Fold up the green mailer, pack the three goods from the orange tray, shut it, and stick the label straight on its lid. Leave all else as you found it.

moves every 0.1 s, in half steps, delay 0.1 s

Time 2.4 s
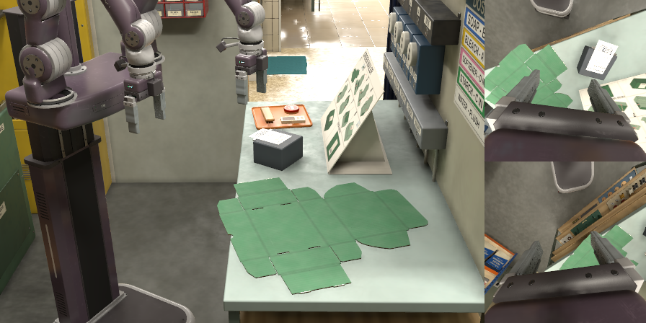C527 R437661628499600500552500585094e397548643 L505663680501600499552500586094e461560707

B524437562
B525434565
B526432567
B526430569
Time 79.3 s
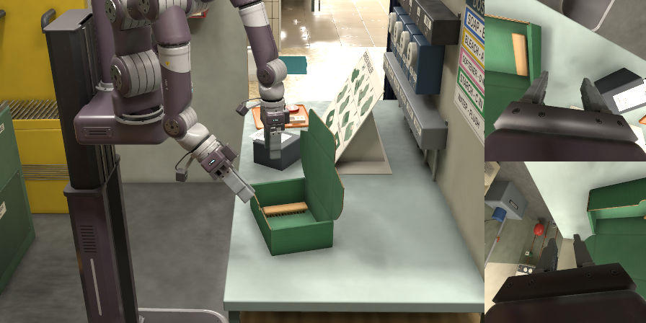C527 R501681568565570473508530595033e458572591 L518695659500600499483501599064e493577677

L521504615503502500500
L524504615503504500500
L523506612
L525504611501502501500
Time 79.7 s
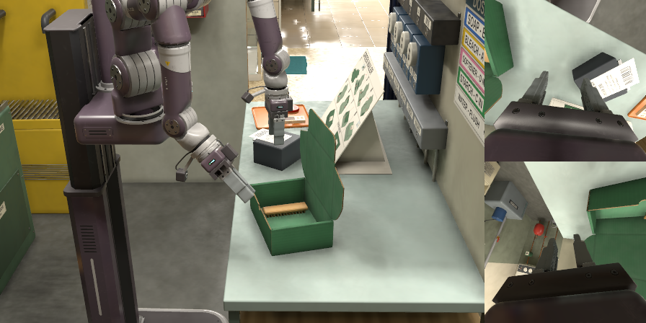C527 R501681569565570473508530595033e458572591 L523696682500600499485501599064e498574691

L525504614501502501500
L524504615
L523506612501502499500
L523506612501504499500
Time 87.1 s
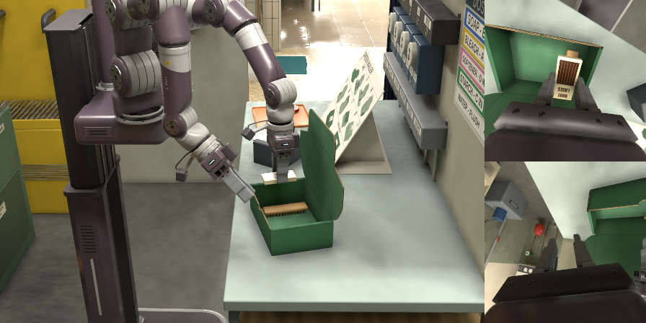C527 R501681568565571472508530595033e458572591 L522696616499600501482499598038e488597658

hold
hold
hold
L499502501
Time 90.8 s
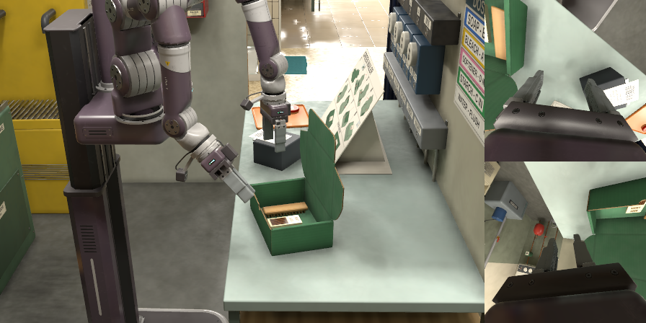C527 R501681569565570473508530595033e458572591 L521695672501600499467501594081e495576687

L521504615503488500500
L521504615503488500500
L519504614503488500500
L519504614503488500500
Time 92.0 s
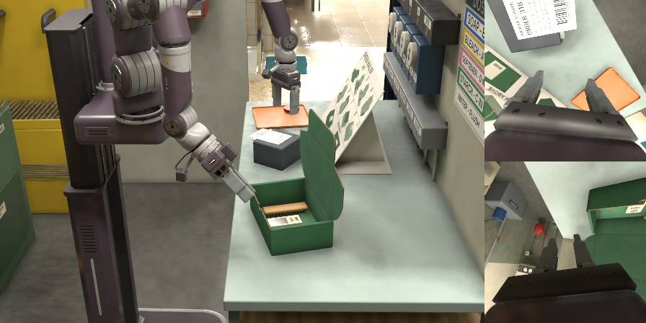C527 R501681569565570473508530595033e458572591 L534696742500600499445501583081e502578734

L521504615503488500500
L521504615503488500500
L519504614501488499500
L519504614501488499500
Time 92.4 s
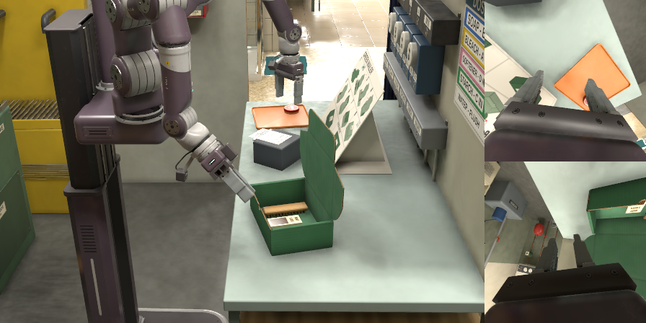C527 R501681569565570473508530595033e458572591 L538697766500600500438500578081e502584748

L521506615503488500500
L519514614503488500500
L516526608501488499500
L506552593501488499500
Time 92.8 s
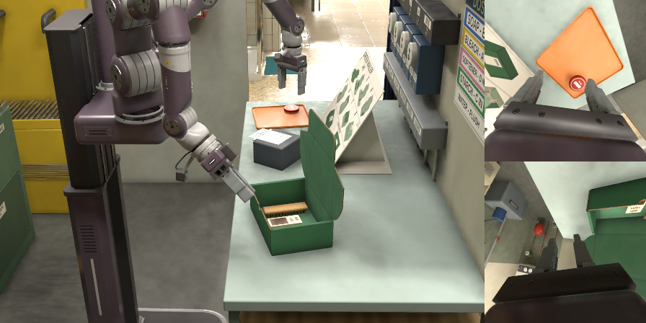C527 R501681569565570473508530595033e458572591 L542698789500600500432500573081e501594760

L497572571503490500500
L493556540503494500500
L496524516
hold
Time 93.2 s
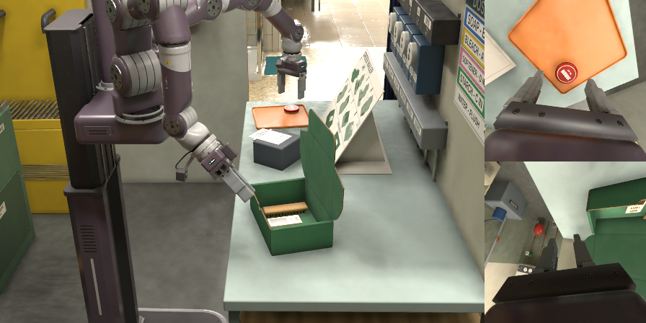C527 R501681569565571472508530595033e458572591 L543709804499600500427500568081e501610768

hold
L504518507
L510534515
L509544514
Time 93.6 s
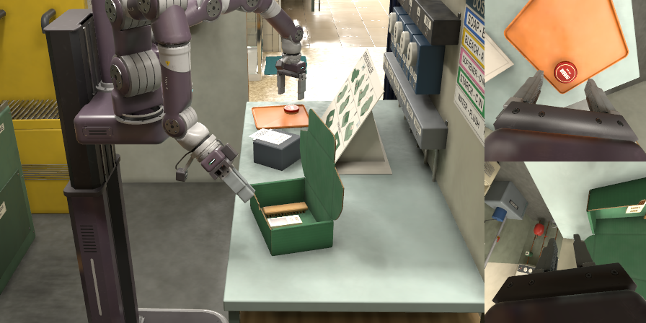C527 R501681569565570472508530595033e458572591 L543710805500600500427500568081e501612768

L506546508
L500544503
L499538501
L500530500
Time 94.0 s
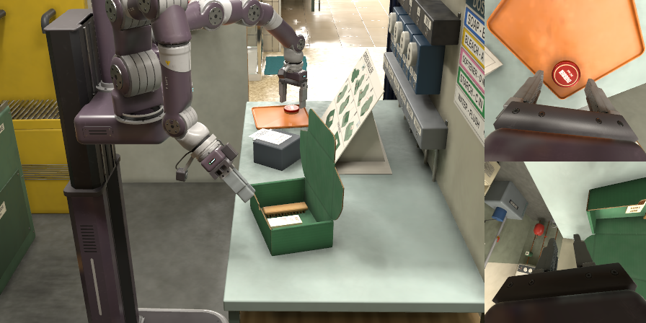C527 R501681569565571472508530595033e458572591 L545719807500600500427500568081e502623769

L500520500
L500510500
hold
hold
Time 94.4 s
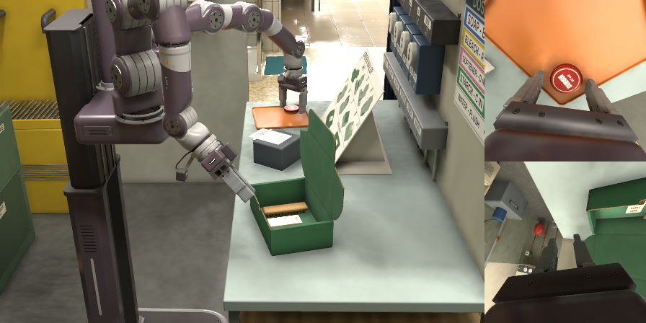C527 R501681569565571472508530595033e458572591 L545724807500600500427500568081e502628769

L499500499500500500466
hold
hold
hold
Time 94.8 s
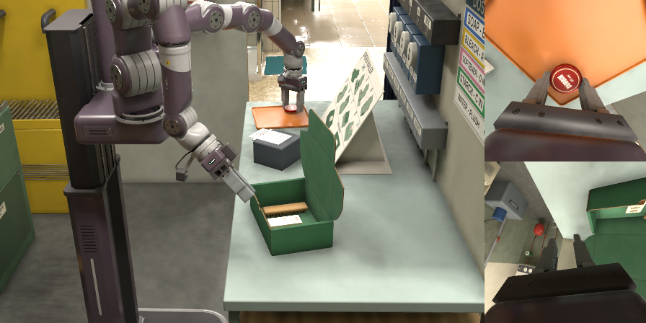C527 R501681569565571472508530595033e458572591 L545724807500600500427500568056e502628769

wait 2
L500458500
L499414499
L498388496500506500500
L495392485499510501500
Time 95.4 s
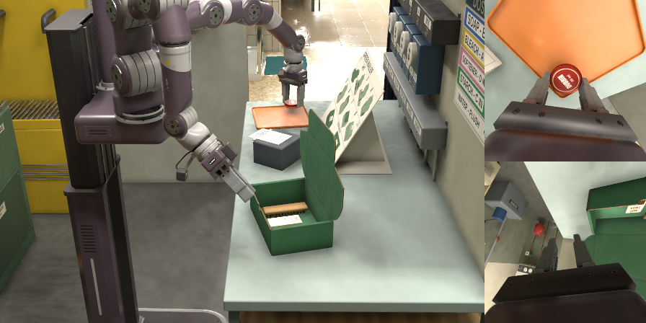C527 R501681569565571472508530595033e458572591 L545715807500600501427500568056e502619769

L492412456499514501500
L486438427499518501500
L483468404499520501500
L481488394499520501500
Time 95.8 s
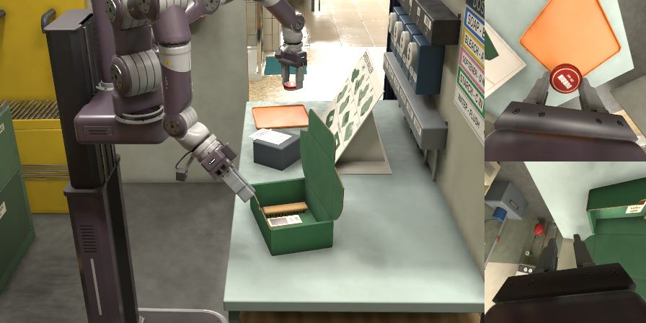C527 R501681569565570472508530595033e458572591 L543697799501600501434499575056e500598764

L479498390497520503500
L479500390497518500500
L481500389497518500500
L481500389499520501500
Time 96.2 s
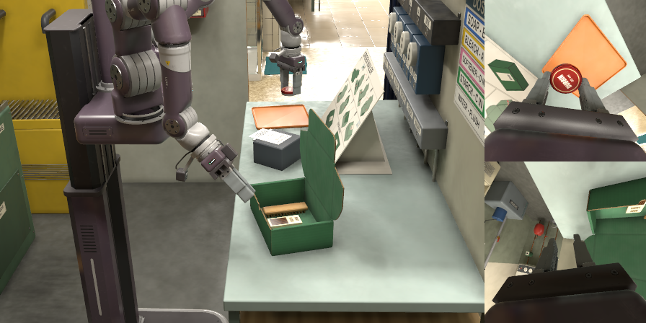C527 R501681569565571472508530595033e458572591 L540696777500600501445499583056e501587753

L479500390499520501500
L479502390497520500500
L479502390497518500500
L479502390499518501500
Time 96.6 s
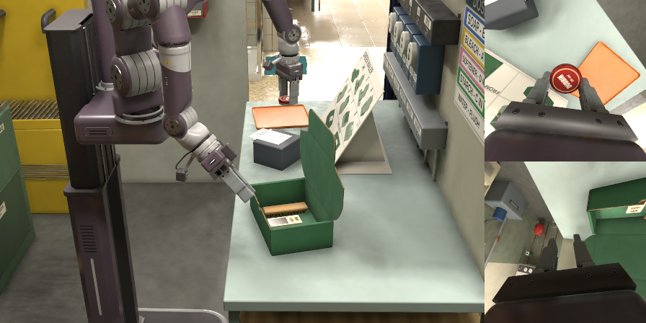C527 R501681569565571472508530595033e458572591 L537696754500600501457499590056e501581740

L481500392499520501500
L481500392497520500500
L481502392497518500500
L479502390497518500500
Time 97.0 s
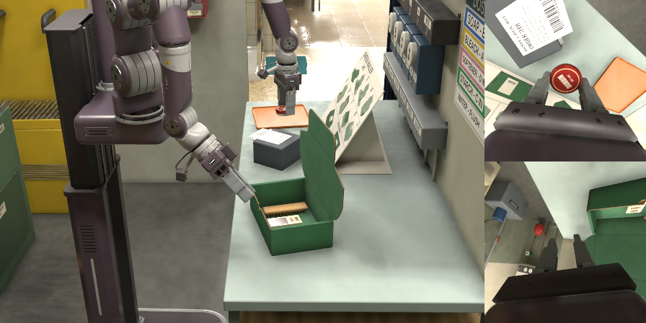C527 R501681569565571472508530595033e458572591 L533696732500600501470499595056e502577727

L479502390499520501500
L481502392499520501500
L481502392499520501500
L481502392497518500500
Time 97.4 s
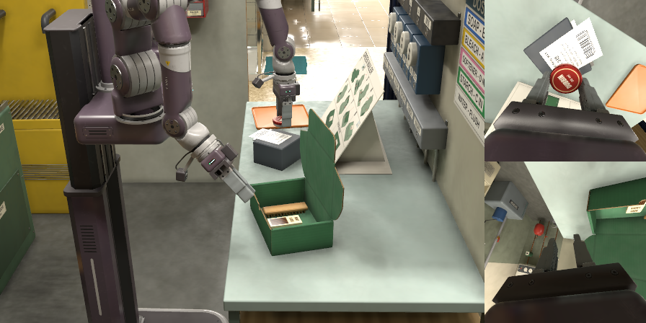C527 R501681569565571472508530595033e458572591 L530696709500600501483499599056e501576712

L481502392497518500500
L480502393497520500500
L480502393497520500500
L481502392497518500500
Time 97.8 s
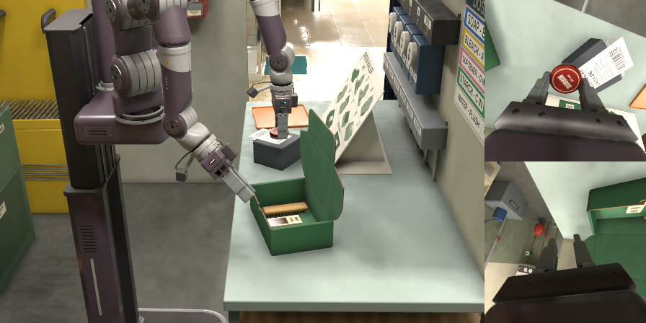C527 R501681569565571472508530595033e458572591 L526696687500600501496499600056e498577697

L481502392499514501500
L482502390499510501500
L481502392
L483500399499502499500
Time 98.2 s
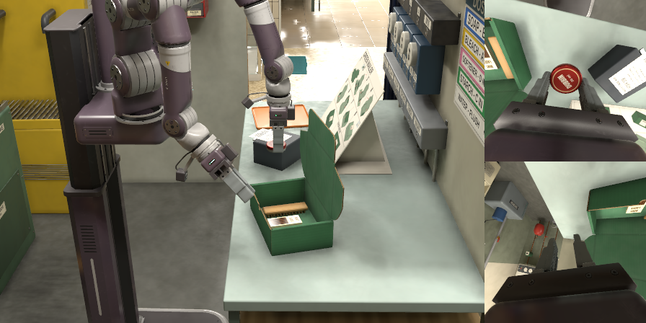C527 R501681569565571472508530595033e458572591 L523696664500600501507499600056e494579683

L487502435
L494500475
hold
hold
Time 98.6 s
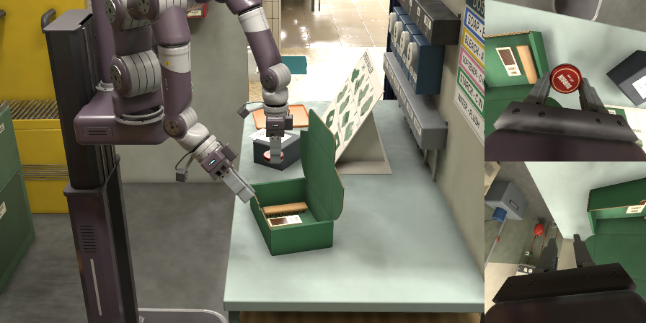C527 R501682568565571472508530595033e458572591 L520696650500600501508499600056e491582675

L500502500
hold
B499498501
B498491504
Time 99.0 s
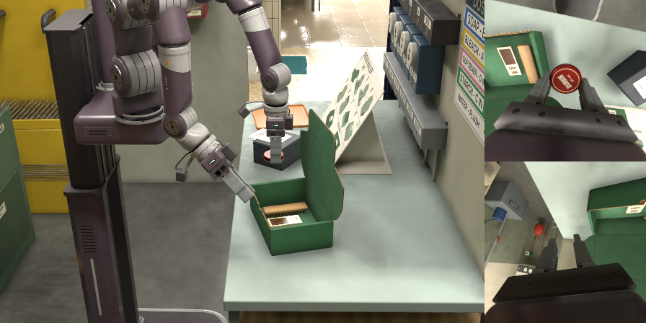C527 R501681568565571472508530595033e458572591 L520696650500600501508499600056e491582675

B495481509
B493471513
B490462517
B488454521
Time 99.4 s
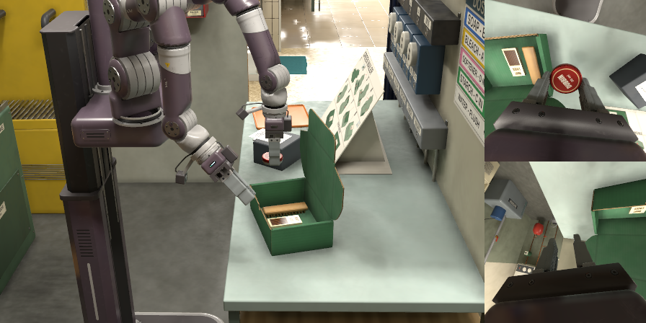C527 R501681564566571474506530595033e457572585 L519696646500600500506500600056e489582670

B486447524
B486441527
B485437529
B484434530
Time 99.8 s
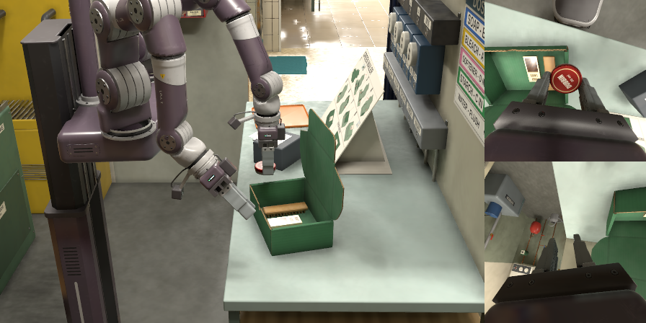C527 R501681548568570478499530595033e456572566 L513696631500600500499500600056e482582653

B484433530
B484434530
B484437529
B485441527
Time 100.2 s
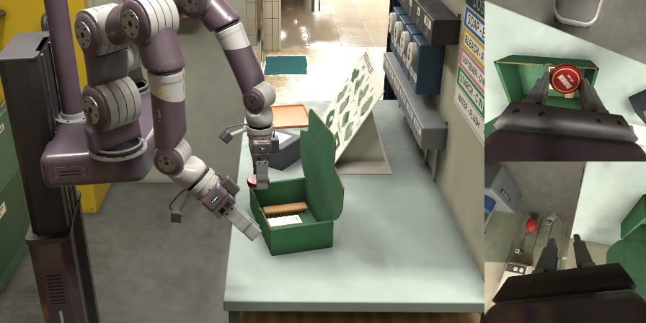C527 R503681528569570484491530595033e457572542 L508696612500600501490499600056e475582631

B487446524
B489453521
B490461517
B492471513
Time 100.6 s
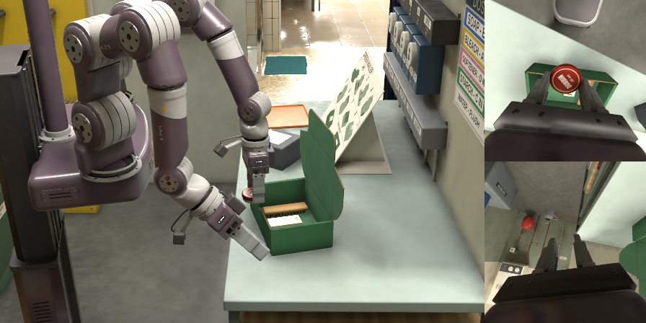C527 R506682511570571490484530594033e459572523 L505696595500600501483499599056e470582613

B495481509
B498491505
hold
L499502504
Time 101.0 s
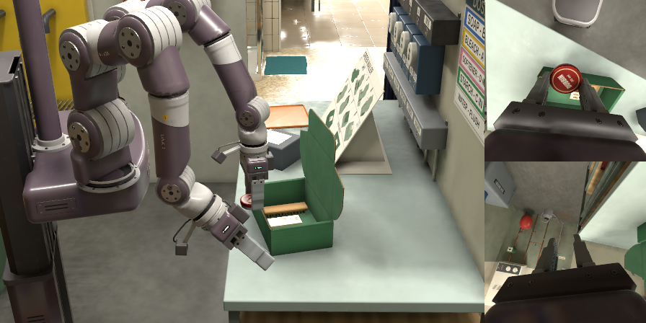C527 R508681505570571492481530594033e460572515 L504696589500600501480499598056e469582605

hold
hold
hold
hold
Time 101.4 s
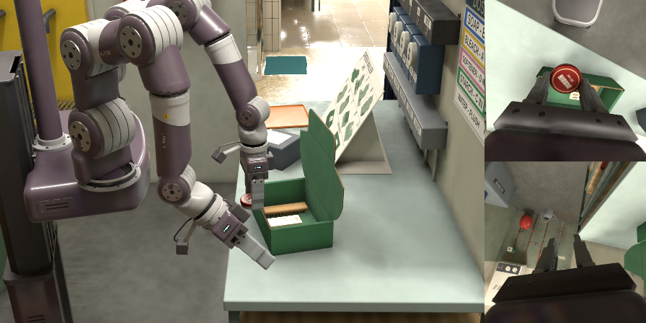C527 R508681506570571491481530594033e460572515 L504696590500600500480500598056e469582606

hold
L529510508
L558518511
L574522512
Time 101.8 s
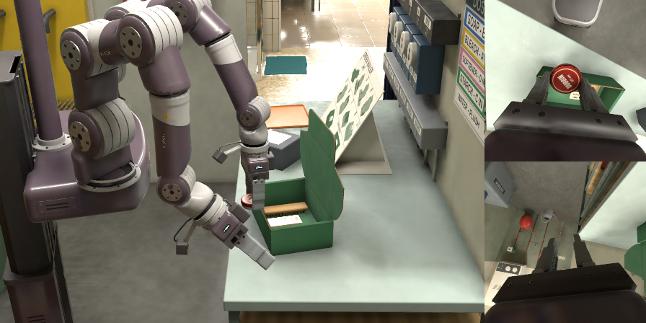C527 R508681506570570491481530594033e460572515 L506697590500600501480499598056e470583606

L575522513499502499500
L573524513
L570530513
L560542512
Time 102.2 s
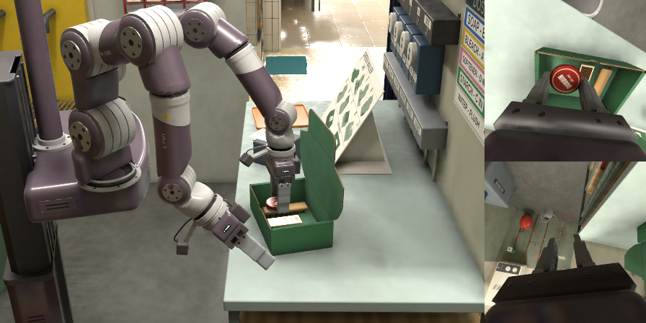C527 R508681506570571491481530594033e460572515 L522701593499600500481500598056e478593608

L547556508
L526568505
L509574503
L501564501
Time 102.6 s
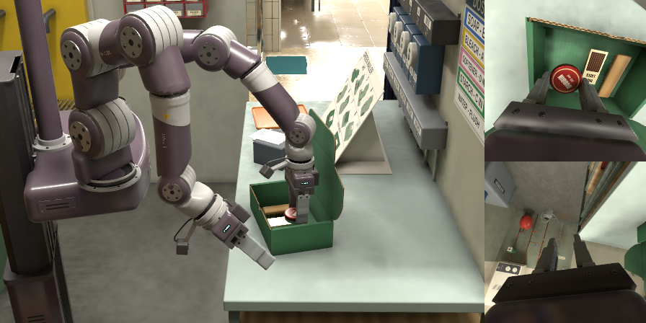C527 R508681506570571491481530594033e460572515 L532712594499600500481500598056e484608609

L499550501
L497534500
L497522500
hold
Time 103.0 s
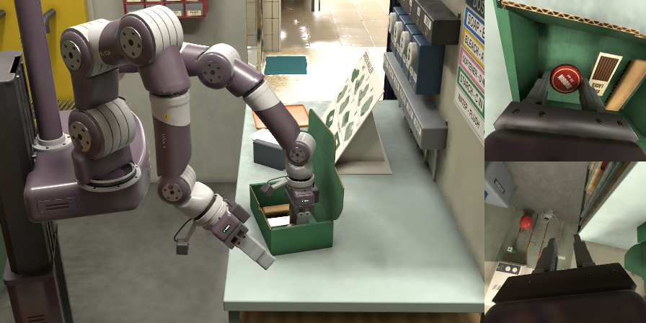C527 R508681506570571491481530594033e460572515 L532723595500600500481500598056e485617609

L499504501500500500510
L499502501500500500509
hold
hold
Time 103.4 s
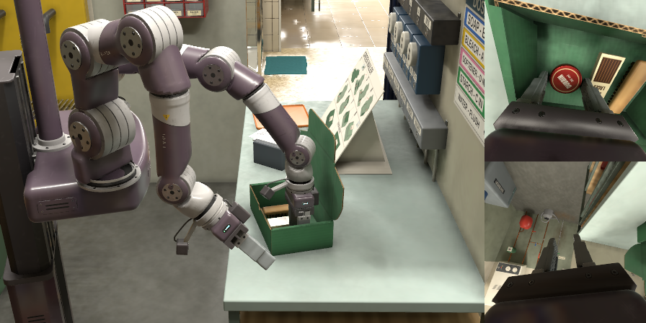C527 R508681506570571491481530594033e460572515 L532724595500600500481500598065e485618609

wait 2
L500460500
L499420499
L493398499500502497500
L484404499498508496481
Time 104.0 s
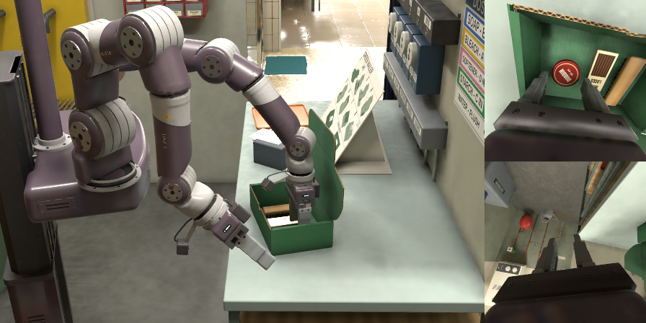C527 R508681506570571491481530594033e460572515 L532716594500600500481500598065e484611609

L486420503497520489500
L490438507495528485500
L492448520498532482500
L494450530499532480500
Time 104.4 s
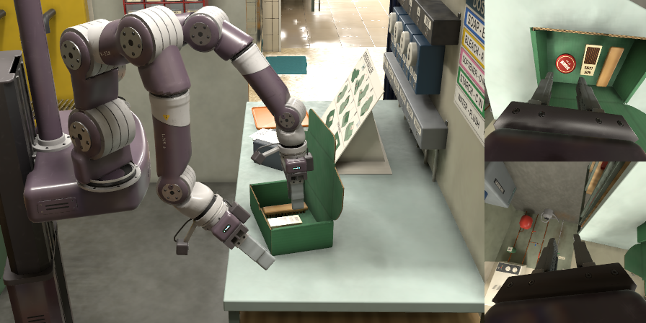C527 R508681506570571492481530594033e460572515 L530699595509600497493503600046e479593611

L494456544501532476500
R502500504501498499513 L496462554503530476500
R515496522513494495500 L496468562506530476500
R531492543525488491500 L499472565508528474500
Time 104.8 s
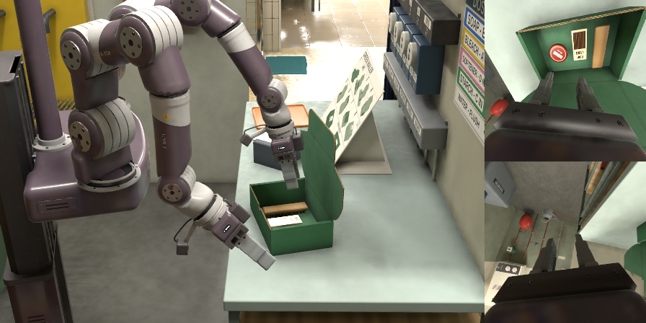C527 R508681506571570492481530594046e461572515 L529689603524597494517502599046e472581617

R540490554531482488500 L501474566510526474500
R540490557531478488500 L501474566512526473500
R540488557529474489500e512508490 L499474565515524473500e483472533
R539488558529472492500 L499472568516522474500e484476534
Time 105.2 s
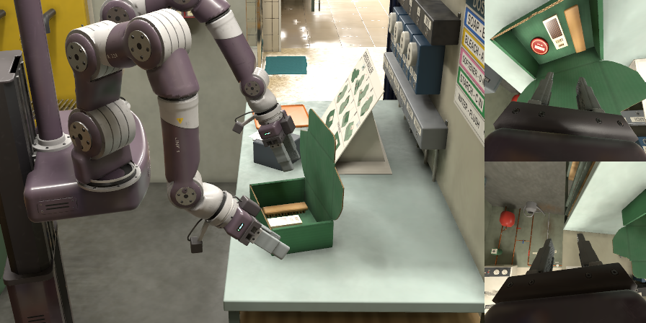C527 R516679516575565513472513595046e465573513 L529683617541591495535489593046e467574625

R537488557525468494500 L501472572520520475500
R537488557522466494500 L499474568522520474500
R536488555520464497500 L501474564519518474500
R534490554516462498500 L501474561512516476500
